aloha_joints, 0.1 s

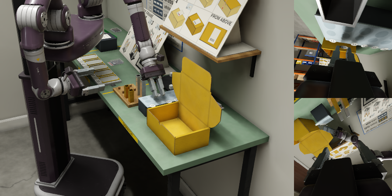R joints 85 26 84 78 -130 -81 -168, 235 -235 989, 69 72 -7, -67 67 31, 94. L joints -33 39 49 73 149 22 15, 475 -131 901, 41 -50 -76, 78 63 1, 23. Torso joints 798. Base. Camera 764 -1527 1658, -21 85 -48, 97 24 0
[-0.571, 0.685, 0.847, 1.268, 2.593, 0.391, 0.259, 0.24, 1.475, 0.452, 1.464, 1.356, -2.268, -1.417, -2.925, 1.00, 0.798, 0.000, 0.000, 0.000]

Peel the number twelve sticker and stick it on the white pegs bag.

[-0.543, 0.516, 0.910, 1.397, 2.518, 0.410, 0.130, 0.22, 1.476, 0.452, 1.464, 1.357, -2.268, -1.416, -2.925, 1.00, 0.798, 0.000, 0.000, 0.000]
